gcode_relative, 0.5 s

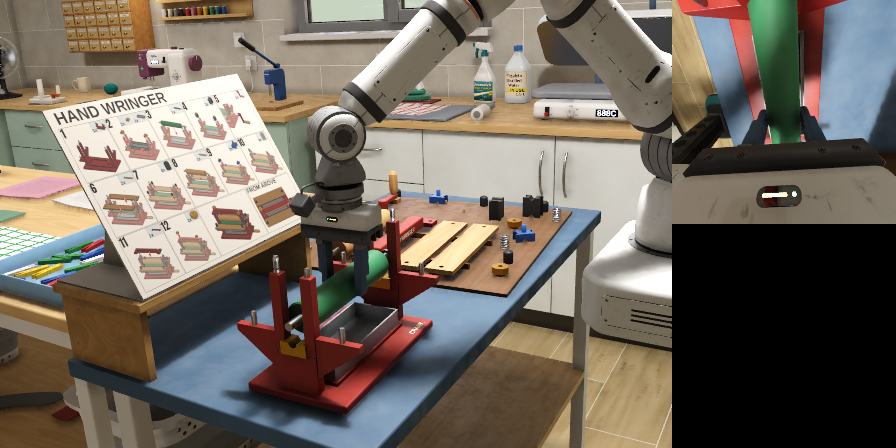R 435 446 118, 1 1 -100, 100 8 1, 45. Base. Camera -148 1259 528, 56 -77 -30, -82 -57 -6

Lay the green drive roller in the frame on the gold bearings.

G91 G1 X0.3 Y-0.1 Z-8.7 A-0.7 B0.0 C-0.1 S34.7
